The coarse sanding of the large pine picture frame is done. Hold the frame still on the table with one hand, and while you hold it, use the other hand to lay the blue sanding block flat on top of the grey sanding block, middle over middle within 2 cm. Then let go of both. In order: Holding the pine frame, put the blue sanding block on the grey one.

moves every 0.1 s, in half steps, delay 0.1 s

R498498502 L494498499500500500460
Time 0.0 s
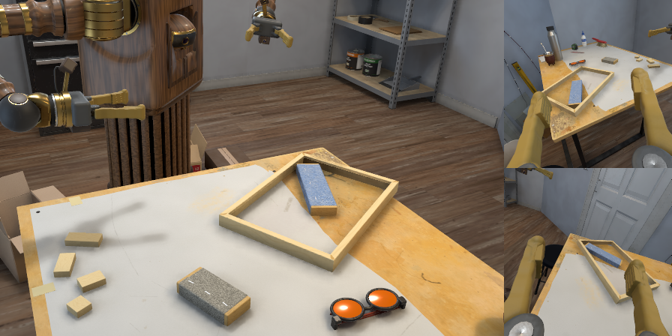C529 R444598491588507547548495412100e339567512 L516587591504507400401487495100e511546713

R512500500503504504500 L499502494502498502460
R534502499505512507500 L506508485507498505460
R564504498508522513500 L514514471511496508460
R589506498511530518500 L520520460516494514475
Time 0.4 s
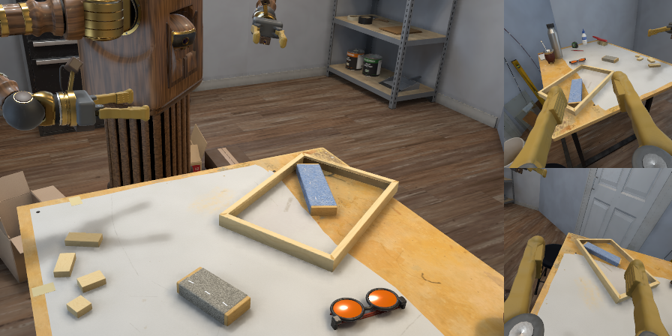C529 R447599491589508544544498410100e340567512 L517588590505509401401485494048e511545712

R603508498514536522500 L523524454519492515500
R607508497514540524500 L525526453521490517500
R605510497514540526500 L525528453521490517500
R601512498514540526500 L525528453521492517500
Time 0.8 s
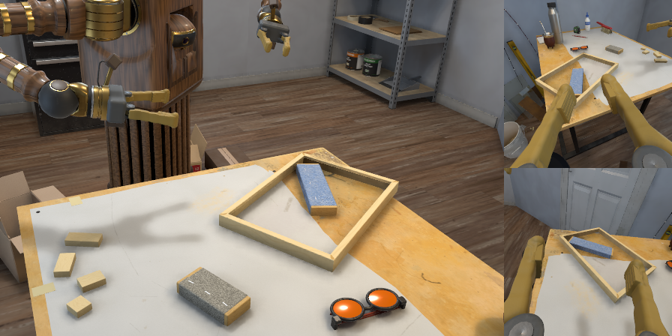C529 R465600490595518526525510404100e344565506 L522593582508521402404477487034e515538701

R597514499514540524500 L525528453521492517500
R595514499514540524500 L525528455521492517500
R591514499514540524500 L523526456521492515500
R587516502516540524500 L523526456521492515500
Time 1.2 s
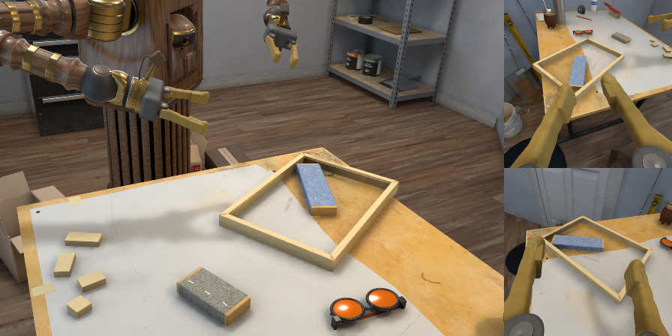C529 R482603489595531507501520402100e354561496 L528598575510533406407469479034e517532688

R586520504516542524500 L523528456521490515500
R584522505516542524500 L522528458521490517500
R580524507514540524500 L520530458521492517500
R576524508514538526500 L520528458521492517500
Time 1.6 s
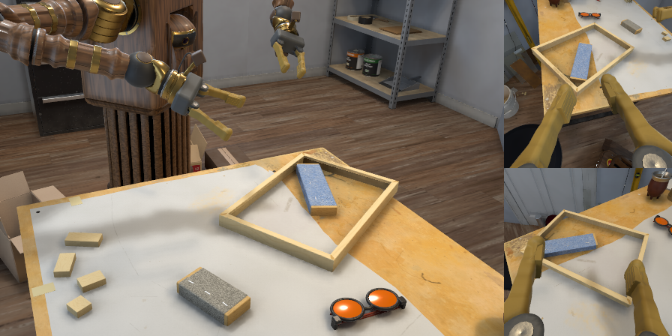C529 R498606490589544488475527407100e371560483 L533603567511546412412463471034e518528676

R573522511514538526500 L518530461521492517500
R571520513516540526500 L518528461521492517500
R567520515514540524500 L516530461521492517500
R565520516514540524500 L518530461521492517500
